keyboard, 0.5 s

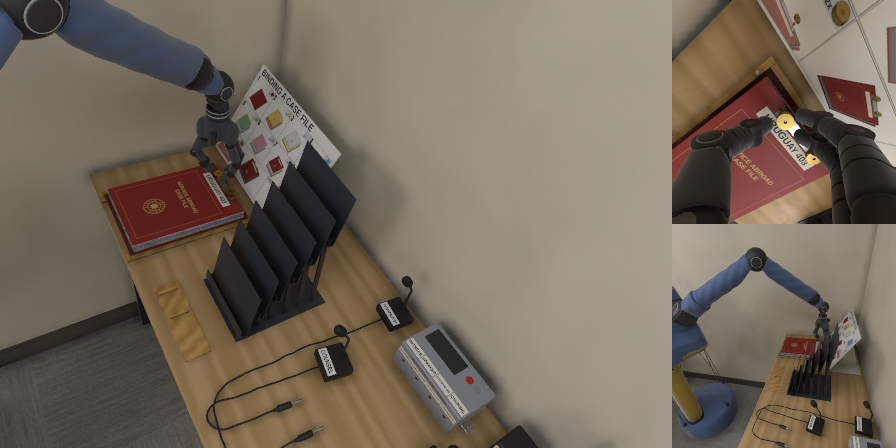R -170 945 1022, -1 100 -1, 99 1 -12, 28, tips 0 -26 176, 15 24 178, -15 25 178. Base. Camera 1014, 13 73 67, 98 -18 0

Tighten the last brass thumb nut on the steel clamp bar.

> d1 f10 s1 q17
